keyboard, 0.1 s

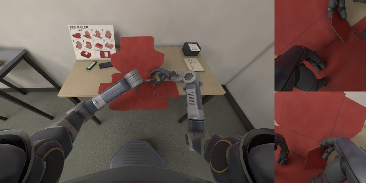R 117 501 449, -59 81 3, -22 -20 95, 61, tips 15 10 125, 28 95 124, 4 77 124, -10 40 65, -22 39 59. L -5 540 405, 0 100 -4, 4 -4 -100, 21, tips 15 -29 125, 24 -65 126, 6 -65 126, -10 -40 66, -21 -39 59. Base. Head 0 55. Camera 1319, 0 82 57, 100 0 0

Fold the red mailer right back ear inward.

R> a3 f2 w1 l1 x12 index -1 -2 -1 middle 0 1 0 L> z5
